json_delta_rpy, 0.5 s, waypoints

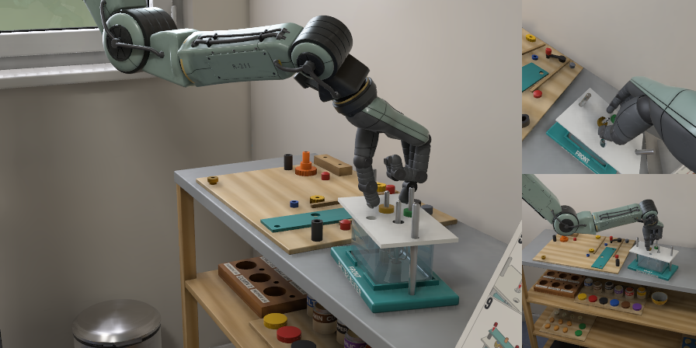R 539 -457 130, 0 0 -100, 100 -2 0, 18, tips 20 32 149, 20 85 150, 8 52 86, -13 48 78. Camera 3 -1412 477, 31 91 -28, 94 -33 -1

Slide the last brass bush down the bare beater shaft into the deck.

{"arm": {"position": {"x": -6.7, "y": 59.7, "z": 50.9}, "rotation": {"roll": -0.1, "pitch": 0.0, "yaw": -7.1}, "thumb": {"thumb_x": 0.0, "thumb_y": -0.9, "thumb_z": 0.0}, "index": {"index_x": 0.0, "index_y": -2.4, "index_z": 0.0}, "middle": {"middle_x": 0.0, "middle_y": 0.0, "middle_z": 2.7}, "ring": {"ring_x": 0.0, "ring_y": -0.1, "ring_z": 1.6}}}
